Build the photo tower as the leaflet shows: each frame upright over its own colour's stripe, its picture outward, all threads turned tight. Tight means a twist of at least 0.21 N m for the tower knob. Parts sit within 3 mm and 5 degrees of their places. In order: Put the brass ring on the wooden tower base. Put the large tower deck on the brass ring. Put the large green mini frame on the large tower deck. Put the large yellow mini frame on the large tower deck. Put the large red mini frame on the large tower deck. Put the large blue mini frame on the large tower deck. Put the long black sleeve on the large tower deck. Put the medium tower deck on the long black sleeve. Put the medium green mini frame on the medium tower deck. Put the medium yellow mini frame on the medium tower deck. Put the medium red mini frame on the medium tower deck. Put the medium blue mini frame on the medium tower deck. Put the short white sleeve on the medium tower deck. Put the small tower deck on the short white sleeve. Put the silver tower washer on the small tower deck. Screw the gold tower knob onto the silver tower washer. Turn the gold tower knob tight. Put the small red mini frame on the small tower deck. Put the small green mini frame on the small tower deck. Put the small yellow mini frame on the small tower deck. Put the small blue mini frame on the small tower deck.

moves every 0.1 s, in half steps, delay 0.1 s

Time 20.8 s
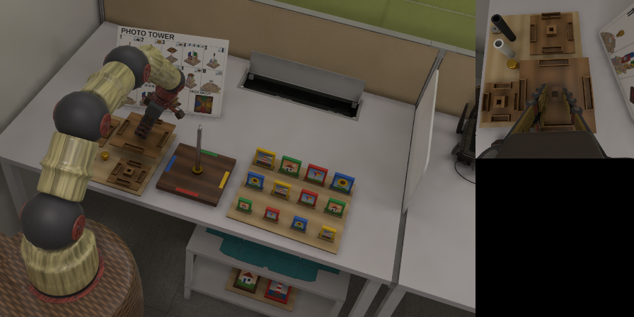C547 R453837593464592512530499595030e455704505

R565378474
R566380472
R566380472
R563380472
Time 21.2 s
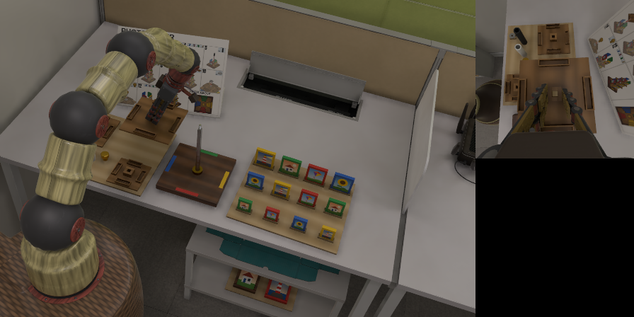C547 R466814588463592512530500595030e459689497

R560386473
R559398474499498502500
R555416476
R548436478
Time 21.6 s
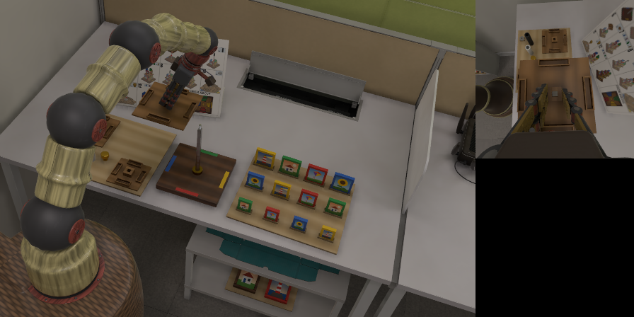C547 R478793583463592511529500596030e463679490

R538454483
R529466485
R516480490
hold
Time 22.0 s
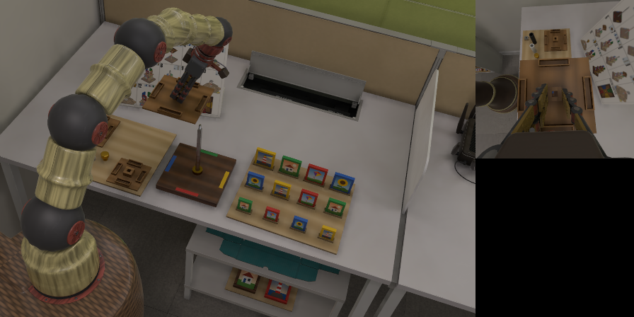C547 R485785580463592511529500596030e465677487

hold
hold
R501496496500500500500
R501494496
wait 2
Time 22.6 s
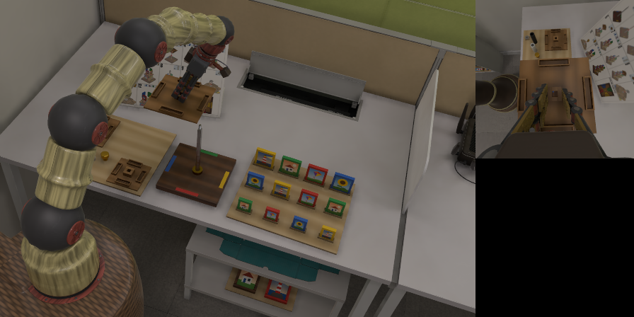C547 R485784580463592511529501596030e465677487

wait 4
R518500479
R536506457
R556510437499500502500
R560512430
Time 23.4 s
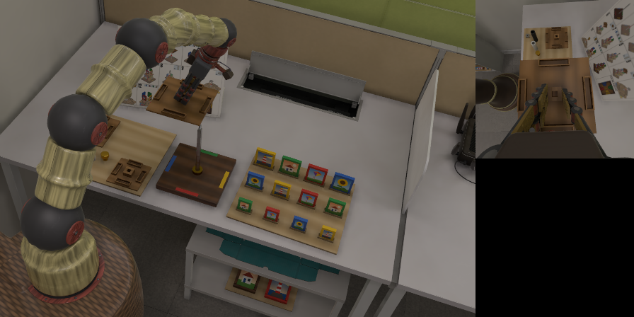C547 R490786575463592511529500596030e468676484

R556514435497500500500
R547512445
R534508460
R522506471
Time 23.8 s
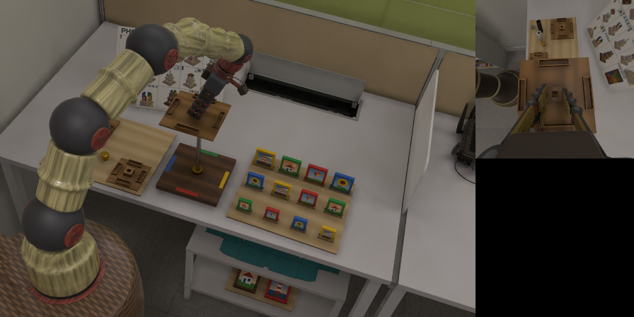C547 R501789563463592510529502596030e473675480

R511512483
R505518491
R500524497
R500522497
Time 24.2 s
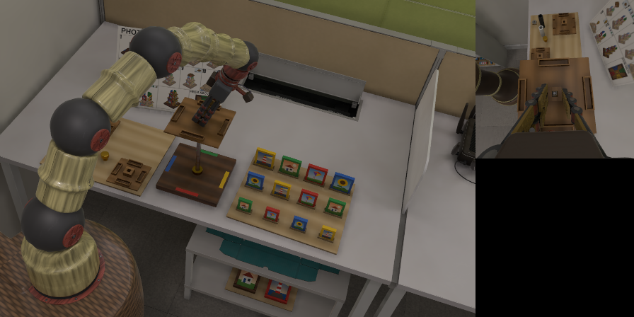C547 R503793560463592509529502596030e474677480

R500522497
R500522497
R500532497
R500542497
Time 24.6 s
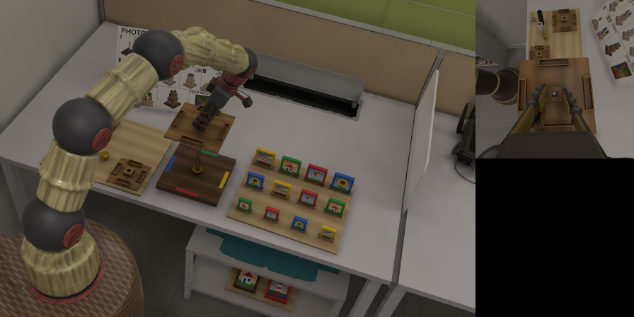C547 R503798560463592509529502596030e475680481

R501566498
R503578500
R503586500
R501586498
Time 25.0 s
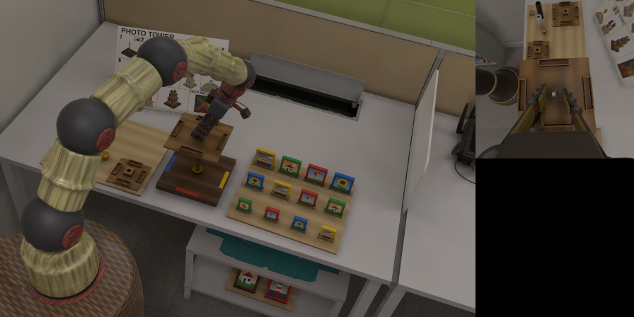C547 R503812560462592509529503596030e478689485

R501584498
R501584498
R501582498
R501580498
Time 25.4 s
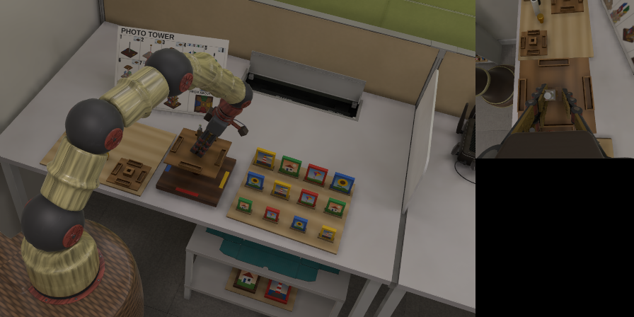C547 R503831560462592509529503596030e481700490

R501566498
R501552498
R503532500
R503520500
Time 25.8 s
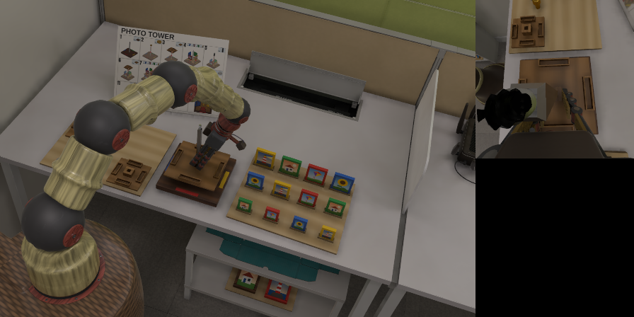C547 R503844560462592509529502596030e483708492

R503508500
hold
hold
R501494498500498500514
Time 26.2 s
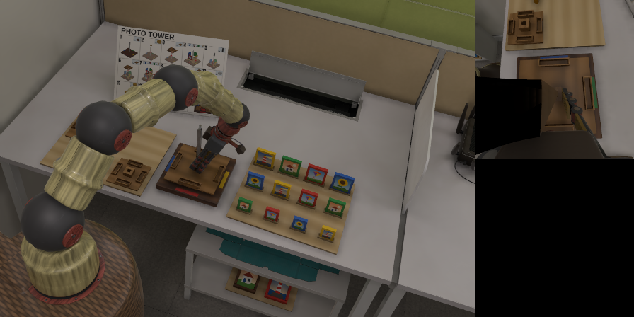C547 R503847560463592509529502596030e483710493

hold
hold
hold
R500496497
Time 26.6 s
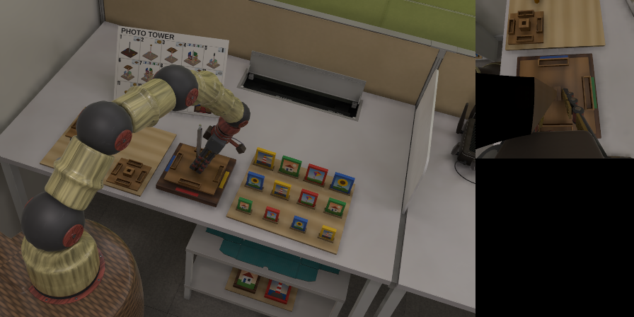C547 R503847561462592509528503596041e483710493

hold
hold
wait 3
R498496496
hold
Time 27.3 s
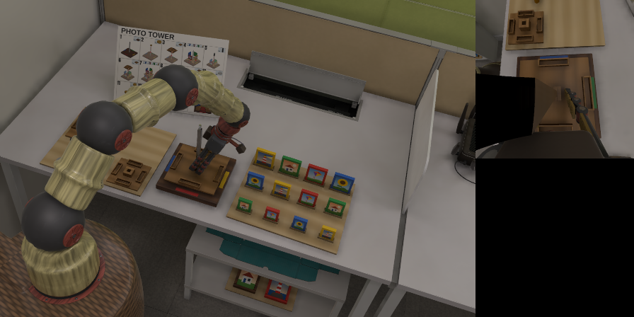C547 R503847560462592509528503596044e483710493

hold
hold
R501474498501500498486
R500448497
R501414498
